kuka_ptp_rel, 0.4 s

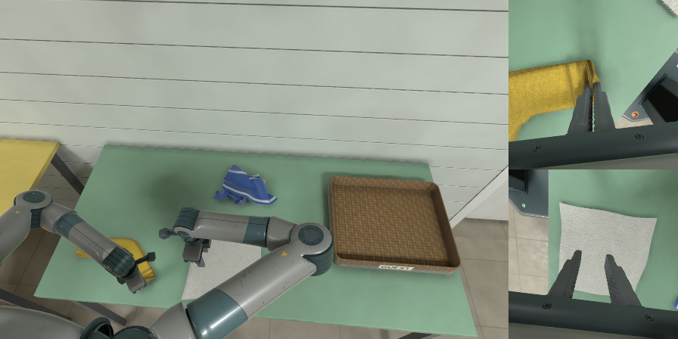R joints 87 55 -104 138 77 -80 -6, 410 -250 180, -1 0 -100, 100 -1 -1, 40. L joints 65 11 -109 121 55 -87 66, 347 -10 23, 5 4 -100, -76 -64 -6, 4. Torso joints 811. Base. Camera 44 -484 1228, 58 8 -81, 10 -99 -2

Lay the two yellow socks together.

R: PTP_REL {A1 0.07, A2 0.04, A3 0.06, A4 0.06, A5 0.10, A6 -0.03, A7 0.00}
L: PTP_REL {A1 -1.01, A2 14.40, A3 9.06, A4 -6.97, A5 23.15, A6 17.50, A7 -28.17}
L: GRIP(0.0)
